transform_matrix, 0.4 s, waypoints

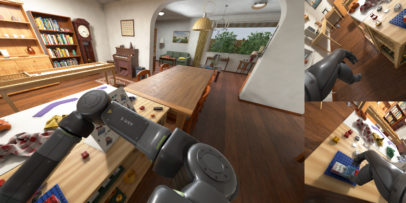R 453 55 93, 0 0 -100, 99 -12 0, 33, tips 14 21 124, 24 68 126, 7 69 125, -10 43 56, -22 42 51. L 361 431 131, 0 0 -100, -100 9 0, 42, tips 15 -18 124, 24 -75 125, 7 -75 126, -10 -41 66, -21 -39 60. Base. Head -58 30. Camera 64 -73 615, 43 -74 -52, -85 -53 4
right matrix: 0.119 0.993 0.002 0.453 0.993 -0.119 -0.002 0.055 -0.002 0.002 -1.000 0.093; gripper: 0.033; thumb: 0.014 0.021 0.124; index: 0.024 0.068 0.126; middle: 0.007 0.069 0.125; ring: -0.010 0.043 0.056; little: -0.022 0.042 0.051
left matrix: -0.094 -0.996 0.000 0.361 -0.996 0.094 -0.004 0.431 0.004 0.000 -1.000 0.131; gripper: 0.042; thumb: 0.015 -0.018 0.124; index: 0.024 -0.075 0.125; middle: 0.007 -0.075 0.126; ring: -0.010 -0.041 0.066; little: -0.021 -0.039 0.060
base: 0.000 0.000 0.000
head: -1.015 0.518

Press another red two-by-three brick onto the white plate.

right matrix: -0.074 0.997 0.000 0.462 0.997 0.074 0.002 -0.106 0.002 0.000 -1.000 0.127; gripper: 0.040; thumb: 0.015 0.019 0.124; index: 0.023 0.074 0.126; middle: 0.006 0.075 0.125; ring: -0.010 0.041 0.065; little: -0.021 0.039 0.059
left matrix: -0.094 -0.996 0.000 0.361 -0.996 0.094 -0.003 0.430 0.003 -0.001 -1.000 0.131; little: -0.021 -0.039 0.059
